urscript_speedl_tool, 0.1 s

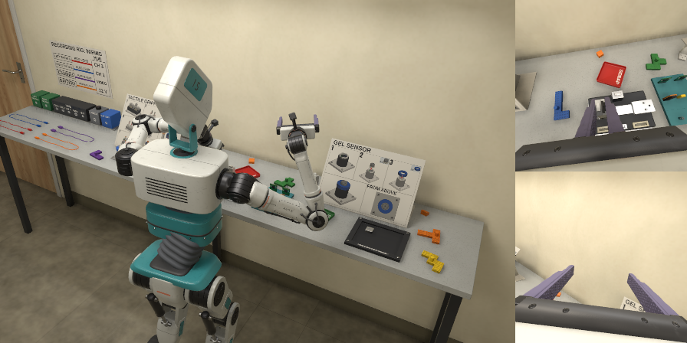R 179 743 1664, 9 7 99, 99 -13 -8, 128. L -162 1023 1818, 27 83 50, 88 0 -48, 18. Base. Camera 1178, 1 51 86, 100 -2 0

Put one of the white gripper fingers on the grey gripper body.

speedl(in_tool([0.000, 0.000, 0.000, 0.00, 0.00, 0.00]), a=5) # right
rq_move(0) # right
speedl(in_tool([0.001, -0.001, 0.005, 0.00, 0.00, 0.00]), a=5) # left
rq_move(188) # left
set_base([0.000, 0.000, 0.00])
